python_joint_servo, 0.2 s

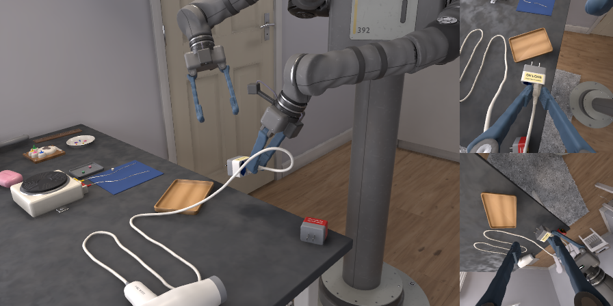R joints 113 -21 120 111 71 100 34, 544 -336 224, 38 36 -85, -48 86 16, 72. L joints 78 -9 -87 44 -105 75 -80, 607 -212 124, -1 -47 -88, -95 27 -14, 15. Camera 1461 107 545, -84 -38 -39, -39 92 -5
right.servo_j([1.970, -0.366, 2.097, 1.929, 1.235, 1.751, 0.599])
right.gripper.move(0.072)
left.servo_j([1.354, -0.159, -1.515, 0.774, -1.825, 1.300, -1.403])
left.gripper.move(0.015)

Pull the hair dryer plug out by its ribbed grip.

right.servo_j([1.954, -0.373, 2.153, 1.832, 1.231, 1.692, 0.326])
left.servo_j([1.364, -0.169, -1.512, 0.747, -1.807, 1.325, -1.463])
left.gripper.move(0.000)
